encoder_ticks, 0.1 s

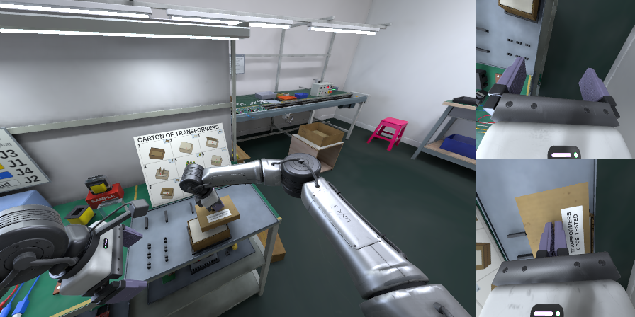R joints 95 36 -102 82 -93 104 153, 580 -290 115, -17 -37 -91, -95 32 5, 3. L joints 89 23 -71 101 -79 85 -26, 485 -9 253, -4 -41 -91, -97 24 -6, 94. Torso joints 383. Base. Camera 224 -61 611, 61 -57 -55, -69 -73 0
3127,2460,884,2981,988,3232,3787,3,3066,2314,1239,3192,1144,3017,1750,94,383,0,0,2048

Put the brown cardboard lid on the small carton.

3128,2452,881,2985,993,3229,3798,0,3066,2315,1239,3192,1143,3017,1750,94,383,0,0,2048
